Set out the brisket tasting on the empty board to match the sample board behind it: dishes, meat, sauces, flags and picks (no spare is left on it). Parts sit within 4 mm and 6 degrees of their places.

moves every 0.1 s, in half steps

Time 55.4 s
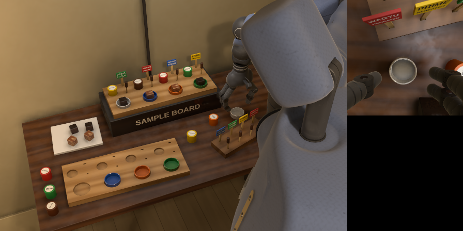C542 R560806612500600500405500469075t500450676i515548678m485548678e638665557

Re492504505
hold
hold
hold
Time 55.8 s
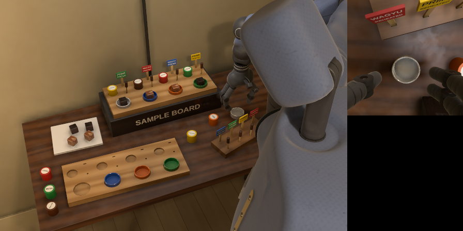C542 R561806613501600500405501469075t500450676i515548678m485548678e638666557

hold
R501512496
R501526496
R501536498499502502500
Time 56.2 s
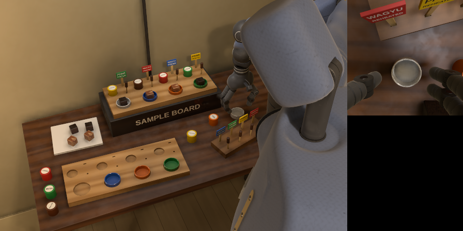C542 R561810612500600500405501469075t500450676i515548678m485548678e636666558

R498536499
R499532497
R501524496
R501512496
